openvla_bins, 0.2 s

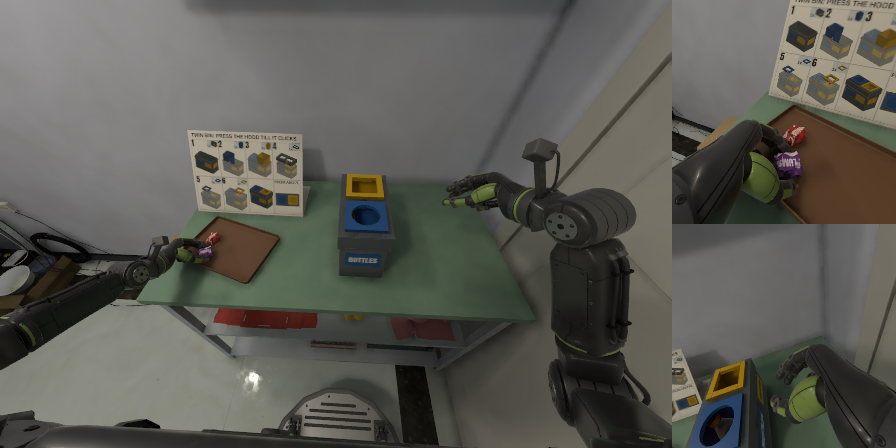R 253 -60 502, -62 12 77, 57 -61 55, 23, tips 15 28 125, 24 66 125, 6 66 125, -10 40 66, -21 39 59. L -432 95 757, 55 25 80, 54 61 -57, 34, tips 15 -21 124, 24 -69 125, 6 -69 125, -10 -40 63, -21 -39 57. Base. Head 3 47. Camera 642, 0 -68 -73

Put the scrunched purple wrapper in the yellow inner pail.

128 128 128 128 128 128 60 128 128 128 128 128 128 128 128 128 128 128 128 128 128 128 128 119 118 128 128 128 50 128 128 128 128 128 128 128 128 128 128 128 126 128 127 127 128 128 128 128 128
